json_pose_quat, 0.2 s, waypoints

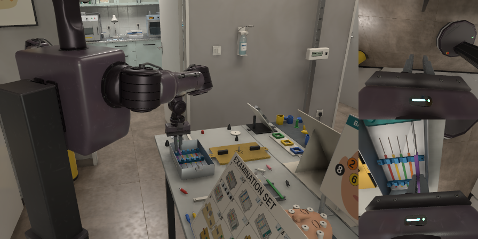R 541 -1 68, 0 1 -100, -74 68 1, 8. L 458 346 164, 0 1 -100, -70 -71 -1, 24. Base. Camera -456 -710 709, 76 53 -38, 56 -83 -3
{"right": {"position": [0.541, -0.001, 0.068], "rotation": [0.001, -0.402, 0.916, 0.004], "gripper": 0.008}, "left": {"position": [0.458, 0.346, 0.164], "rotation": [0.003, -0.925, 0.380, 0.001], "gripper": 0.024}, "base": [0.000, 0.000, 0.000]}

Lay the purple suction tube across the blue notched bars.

{"right": {"position": [0.541, -0.001, 0.053], "rotation": [0.002, -0.402, 0.916, 0.004], "gripper": 0.000}, "left": {"position": [0.458, 0.347, 0.164]}}
